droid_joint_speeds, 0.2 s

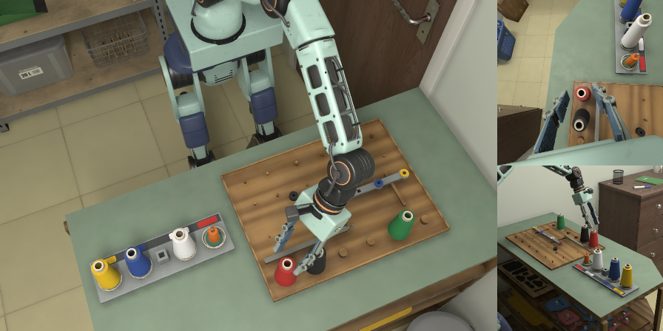R joints -12 52 -13 70 -20 54 -93, 684 -78 156, 13 -44 -89, -95 -30 1, 54. Torso joints 406. Base. Camera 993 -283 1221, -45 17 -87, 38 93 -2

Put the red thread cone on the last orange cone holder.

[0.00, 0.05, 0.00, -0.01, -0.01, -0.03, 0.02, 0.61, 0.000, 0.000, 0.000, 0.00]
